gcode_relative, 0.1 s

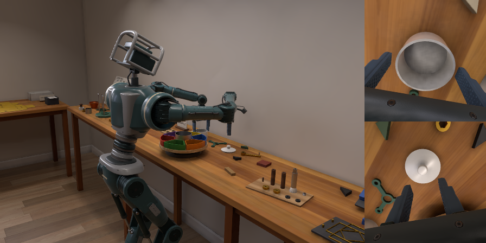R 560 -143 980, 1 0 -100, -65 -76 0, 42. L 597 161 914, -1 0 -100, 100 0 -1, 104. Base. Camera -768 -1517 1530, 57 79 -25, 81 -58 0

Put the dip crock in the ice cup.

T2 G91 G1 X0.0 Y0.0 Z0.0 A0.0 B0.0 C0.0 S63.5
